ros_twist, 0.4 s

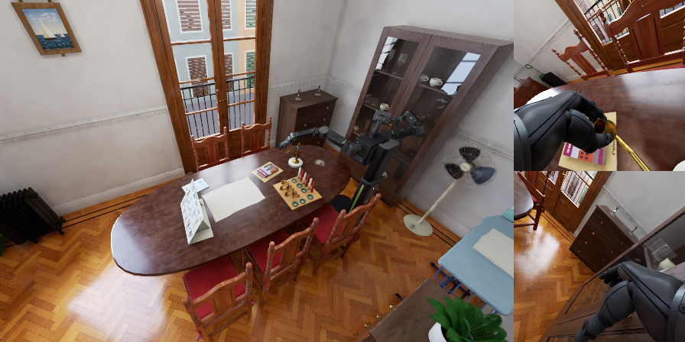R 215 -645 343, 0 0 -100, 100 0 0, 81, tips 13 -10 103, 18 89 104, 3 90 105, -11 90 102, -24 88 86. L 603 559 199, -1 -6 -100, -72 -69 5, 18, tips 12 -23 104, 20 -53 106, 5 -54 105, -8 -36 47, -18 -35 43. Base. Camera -795 1778 1497, 63 -41 -66, -52 -85 3

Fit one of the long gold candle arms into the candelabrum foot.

right_twist: {linear: {x: 0.000, y: 0.001, z: 0.000}, angular: {x: 0.00, y: 0.00, z: 0.00}}
right_gripper: {position: 0.081}
right_thumb: {thumb_x: 0.000, thumb_y: 0.000, thumb_z: 0.000}
right_index: {index_x: 0.000, index_y: 0.000, index_z: 0.000}
right_middle: {middle_x: 0.000, middle_y: 0.000, middle_z: 0.000}
right_ring: {ring_x: 0.000, ring_y: 0.000, ring_z: 0.000}
right_little: {little_x: 0.000, little_y: 0.000, little_z: 0.000}
left_twist: {linear: {x: -0.006, y: -0.041, z: -0.004}, angular: {x: 0.00, y: -0.05, z: -0.04}}
left_gripper: {position: 0.003}
left_thumb: {thumb_x: 0.000, thumb_y: 0.000, thumb_z: 0.000}
left_index: {index_x: 0.000, index_y: 0.000, index_z: 0.000}
left_middle: {middle_x: 0.000, middle_y: 0.000, middle_z: 0.000}
left_ring: {ring_x: 0.000, ring_y: 0.000, ring_z: 0.000}
left_little: {little_x: 0.000, little_y: 0.000, little_z: 0.000}
cmd_vel: {linear: {x: 0.000, y: 0.000}, angular: {z: 0.000}}
